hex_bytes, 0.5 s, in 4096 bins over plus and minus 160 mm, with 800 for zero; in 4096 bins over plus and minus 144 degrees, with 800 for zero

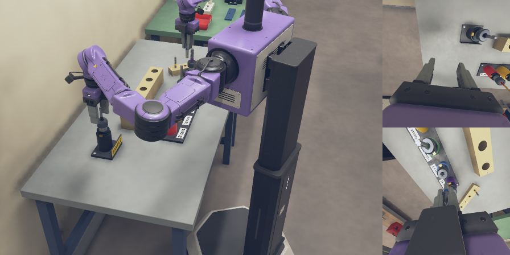R -6 862 1765, 0 100 0, -87 0 50, 13. L -297 852 1212, -1 100 0, 36 0 93, 55. Base. Camera 1125, 1 60 80, 100 -1 0

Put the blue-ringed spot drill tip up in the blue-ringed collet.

8507D69448067FF7BCFFF8008008008008008006B3800800800
